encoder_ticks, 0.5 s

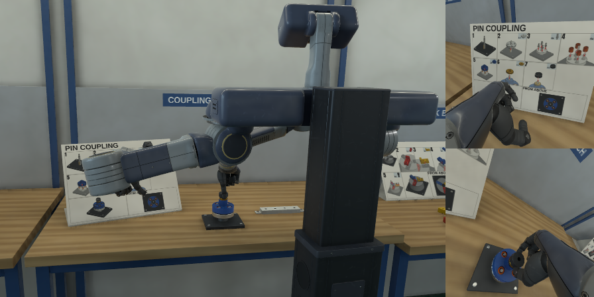R joints -17 95 -108 80 64 -91 119, 445 122 113, 2 0 -100, 94 -34 2, 14, tips 10 27 123, 17 68 125, 7 44 65, -9 41 58, -21 41 53. L joints 95 78 -100 99 61 -35 69, 501 432 112, 36 -41 -84, -75 -67 0, 27, tips 16 -18 106, 16 -76 108, 6 -43 74, -10 -40 66, -22 -39 60. Torso joints 603. Base. Camera -819 458 548, 95 -25 -20, -25 -97 3
1851,3129,824,2953,2777,1008,3406,14,10,27,123,17,68,125,7,44,65,-9,41,58,-21,41,53,3124,2941,905,3175,2742,1647,2831,27,16,-18,106,16,-76,108,6,-43,74,-10,-40,66,-22,-39,60,603,0,0,2048

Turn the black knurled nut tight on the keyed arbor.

1732,3078,867,2708,2875,825,3621,0,24,54,113,20,38,114,7,45,63,-10,43,55,-21,41,52,3124,2940,904,3174,2743,1648,2830,27,16,-18,107,16,-76,108,6,-43,74,-10,-40,66,-21,-39,60,603,0,0,2047
